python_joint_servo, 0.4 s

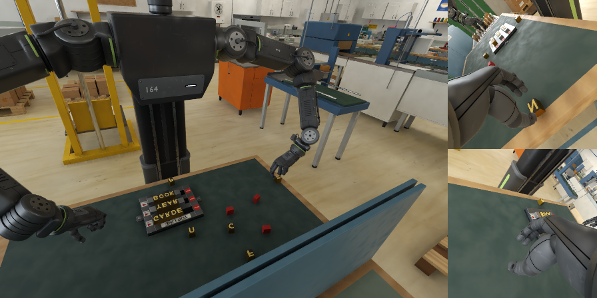R joints 57 74 -108 106 110 -53 -115, 251 -303 929, 0 0 -100, -61 79 0, 37, tips 12 15 104, 20 65 106, 6 64 105, -8 34 55, -18 33 50. L joints 18 82 -73 92 131 -45 -124, 248 392 904, 0 0 -100, 10 99 0, 38, tips 12 -14 104, 20 -64 105, 5 -65 105, -8 -34 56, -18 -32 50. Torso joints 923. Base. Camera 751 -171 1474, -73 42 -54, 46 88 5
right.servo_j([0.991, 1.296, -1.879, 1.852, 1.912, -0.923, -2.013])
right.gripper.move(0.037)
right.move_thumb(0.012, 0.015, 0.104)
right.move_index(0.020, 0.065, 0.106)
right.move_middle(0.006, 0.064, 0.105)
right.move_ring(-0.008, 0.034, 0.055)
right.move_little(-0.018, 0.033, 0.050)
left.servo_j([0.318, 1.431, -1.273, 1.614, 2.285, -0.783, -2.157])
left.gripper.move(0.038)
left.move_thumb(0.012, -0.014, 0.104)
left.move_index(0.020, -0.064, 0.105)
left.move_middle(0.005, -0.065, 0.105)
left.move_ring(-0.008, -0.034, 0.056)
left.move_little(-0.018, -0.032, 0.050)
torso.move(0.923)
base.move(0.000, 0.000, 0.000)

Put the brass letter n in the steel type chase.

right.move_little(-0.018, 0.033, 0.049)
left.servo_j([0.317, 1.425, -1.270, 1.600, 2.284, -0.796, -2.167])
left.move_middle(0.005, -0.064, 0.105)
left.move_ring(-0.008, -0.034, 0.055)
left.move_little(-0.018, -0.032, 0.049)
